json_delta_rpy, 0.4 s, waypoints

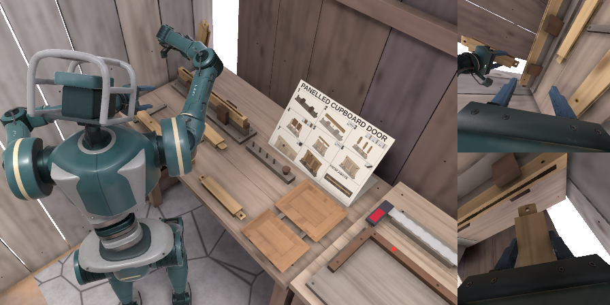R 651 -371 225, 30 -62 -73, 95 29 14, 60. L 453 -143 192, 50 -77 -40, -32 27 -91, 67. Base. Camera -730 -200 1170, 64 -14 -75, -21 -98 1

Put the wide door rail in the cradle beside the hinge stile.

{"right": {"position": {"x": 52.1, "y": 59.8, "z": -17.2}, "rotation": {"roll": -10.4, "pitch": 4.1, "yaw": 9.2}, "grip": 0.44}, "left": {"position": {"x": 0.0, "y": 0.1, "z": 0.2}, "rotation": {"roll": -0.3, "pitch": 0.0, "yaw": -0.1}}}
